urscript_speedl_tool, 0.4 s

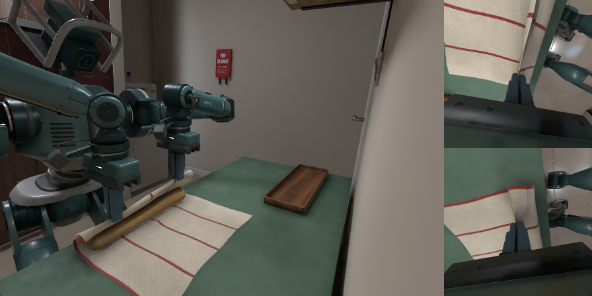R -204 259 439, -1 100 1, -85 -1 53, 2. L -107 238 615, 0 100 1, -85 0 53, 2. Base. Camera 330, 1 25 97, 100 -5 0

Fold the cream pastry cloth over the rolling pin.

speedl(in_tool([-0.001, -0.041, 0.054, 0.00, 0.00, 0.00]), a=5) # right
rq_move(242) # right
speedl(in_tool([-0.001, -0.087, 0.091, 0.00, 0.00, 0.00]), a=5) # left
rq_move(242) # left
set_base([0.000, 0.000, 0.000])
